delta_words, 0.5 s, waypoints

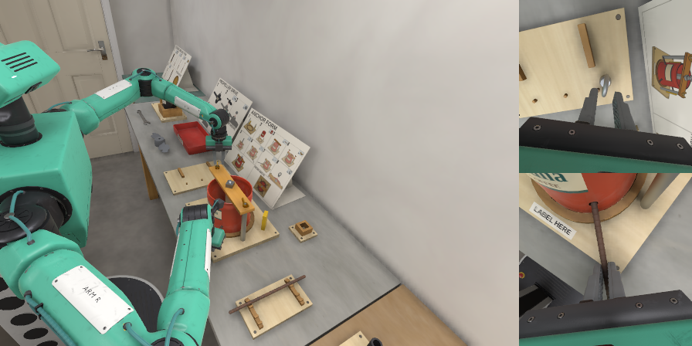R -100 712 570, 9 94 33, 96 0 -27, 9. L -129 684 1032, 0 100 0, 99 0 15, 23. Base. Camera 768, 5 58 81, 100 -8 0

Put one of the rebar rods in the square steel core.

R right 15 away 53 tipaway 0 close 9 L right 0 tipaway 0 B500500500
